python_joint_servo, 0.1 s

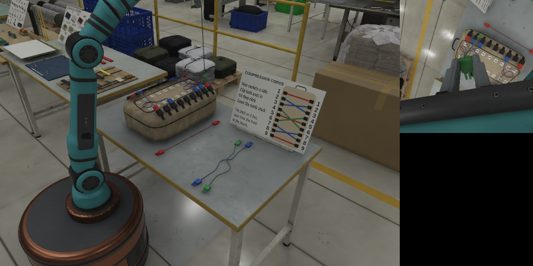R joints -8 6 52 -1 103 -142, 678 87 597, 31 3 -95, -47 -86 -18, 22. Camera 107 -1217 884, 34 76 -56, 91 -41 0
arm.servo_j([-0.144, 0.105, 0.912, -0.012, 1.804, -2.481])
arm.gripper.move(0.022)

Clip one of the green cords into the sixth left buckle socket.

arm.servo_j([-0.228, 0.046, 1.024, -0.002, 1.767, -2.427])
arm.gripper.move(0.000)
